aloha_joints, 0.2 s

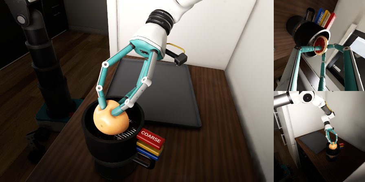R joints -66 148 18 69 -80 86 -39, 491 -546 180, -37 -68 -63, -33 -54 78, 29, tips 0 5 192, 15 25 198, -11 27 198. Torso joints 425. Base. Camera 541 -793 440, -2 77 -63, 100 7 5
[-1.146, 2.581, 0.310, 1.204, -1.389, 1.496, -0.688, 0.17, 0.000, 0.005, 0.192, 0.015, 0.025, 0.198, -0.011, 0.027, 0.198, 0.425, 0.000, 0.000, 0.000]

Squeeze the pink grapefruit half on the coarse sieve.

[-1.168, 2.555, 0.319, 1.199, -1.375, 1.456, -0.705, 0.36, 0.000, 0.028, 0.178, -0.037, -0.022, 0.165, 0.036, -0.021, 0.165, 0.424, 0.000, 0.000, 0.000]
